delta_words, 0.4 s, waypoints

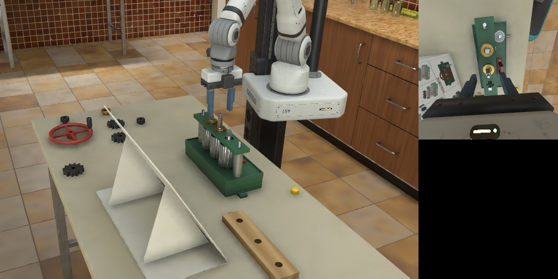R 53 561 1269, 0 100 0, 89 0 45, 53. Base. Camera 776, 2 47 89, 100 -4 0

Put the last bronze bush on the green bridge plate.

R left 51 up 6 away 46 tipaway 0
